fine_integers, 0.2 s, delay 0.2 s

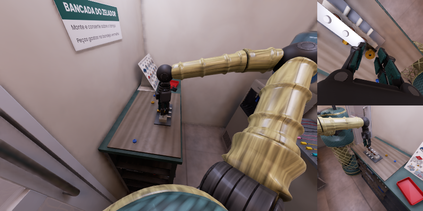R 520 -355 119, 0 1 -100, -94 33 0, 37. Head -34 38. Camera 122 -50 544, 65 -44 -62, -56 -83 0
52038,-35519,11889,-18138,25556,67,3699,-5950,6620

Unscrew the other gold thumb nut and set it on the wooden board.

52047,-35524,11889,-18148,25553,62,1203,-5937,6622
